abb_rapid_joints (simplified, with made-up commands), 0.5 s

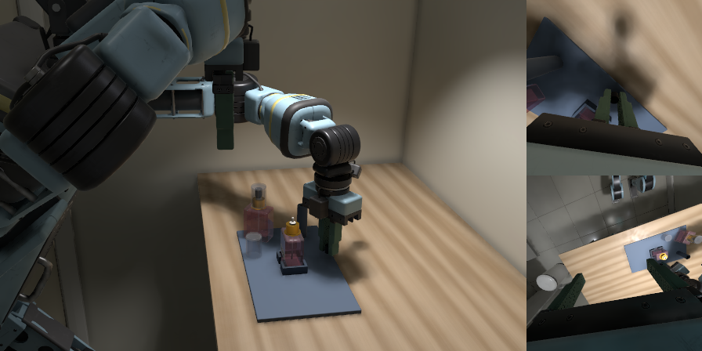R joints 161 44 -86 106 -52 110 -110, 393 -204 1156, 0 0 -100, 0 100 0, 110. L joints 122 9 -96 69 93 -85 -83, 585 22 840, 0 0 -100, 60 -80 0, 14. Torso joints 345. Camera 407 -935 1379, 5 93 -38, 100 -5 0
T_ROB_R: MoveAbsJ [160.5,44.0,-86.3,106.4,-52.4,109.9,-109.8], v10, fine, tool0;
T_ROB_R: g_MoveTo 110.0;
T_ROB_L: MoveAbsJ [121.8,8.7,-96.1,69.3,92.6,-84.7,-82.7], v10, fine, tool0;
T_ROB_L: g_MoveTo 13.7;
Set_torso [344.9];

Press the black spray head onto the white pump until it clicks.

T_ROB_R: MoveAbsJ [160.4,44.0,-86.3,106.5,-52.4,109.8,-109.8], v10, fine, tool0;
T_ROB_L: MoveAbsJ [127.7,10.5,-92.5,75.3,96.5,-90.4,-110.9], v150, fine, tool0;
T_ROB_L: g_MoveTo 0.3;
Set_torso [345.8];
